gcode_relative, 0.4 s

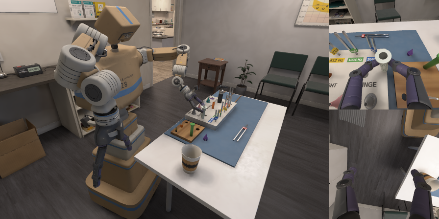R 418 -527 251, 0 0 -100, 0 100 0, 126, tips 0 -74 146, 0 74 147. L 538 139 119, 80 -18 -58, -22 -97 0, 16, tips 0 16 146, 0 -17 146. Base. Camera 692 -802 634, -35 80 -49, 91 41 2

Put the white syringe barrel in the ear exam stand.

T1 G91 G1 X-0.2 Y0.9 Z0.4
T2 G91 G1 X3.3 Y58.0 Z-8.2 A-0.5 B-0.5 C0.1 S0.7
